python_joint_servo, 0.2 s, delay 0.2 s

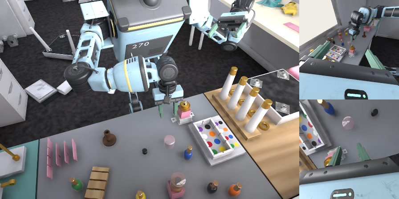R joints 117 25 -82 102 -105 94 87, 537 -79 118, 22 -1 -97, -20 -98 -3, 47. L joints 49 48 29 144 -76 76 -22, 376 236 325, 51 -82 -26, -84 -42 -34, 110. Torso joints 333. Base. Camera 951 -308 737, -62 22 -75, 35 94 -2
right.servo_j([2.051, 0.437, -1.427, 1.779, -1.841, 1.649, 1.514])
right.gripper.move(0.047)
left.servo_j([0.848, 0.838, 0.512, 2.510, -1.322, 1.324, -0.385])
left.gripper.move(0.110)
torso.move(0.333)
base.move(0.000, 0.000, 0.000)

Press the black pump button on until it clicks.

right.servo_j([1.996, 0.712, -1.487, 1.946, -2.068, 1.459, 1.310])
right.gripper.move(0.038)
left.servo_j([0.841, 0.833, 0.513, 2.511, -1.325, 1.325, -0.389])
torso.move(0.335)
